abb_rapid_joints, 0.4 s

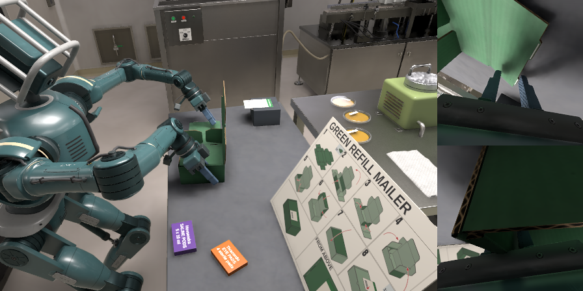R joints 104 24 -106 106 -115 80 -94, 523 -80 22, 56 -12 -82, 3 99 -13, 22. L joints 88 68 -87 106 84 -54 42, 538 279 29, 52 -31 -80, 5 94 -33, 34. Torso joints 258. Base. Camera 522 -849 648, 2 84 -55, 100 -6 -5
T_ROB_R: MoveAbsJ [104.1,24.3,-106.3,106.1,-115.5,79.6,-94.1], vmax, fine, tool0;
T_ROB_R: g_MoveTo 22.3;
T_ROB_L: MoveAbsJ [88.0,68.4,-87.4,106.3,84.1,-54.2,42.1], vmax, fine, tool0;
T_ROB_L: g_MoveTo 33.8;
Set_torso [257.5];
Set_base [0.0,0.0,0.0];

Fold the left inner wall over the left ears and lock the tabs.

T_ROB_R: MoveAbsJ [102.6,24.2,-109.1,107.3,-120.6,78.9,-91.0], vmax, fine, tool0;
T_ROB_R: g_MoveTo 21.9;
T_ROB_L: MoveAbsJ [85.8,69.2,-83.5,104.1,96.8,-49.4,38.5], vmax, fine, tool0;
Set_torso [256.1];
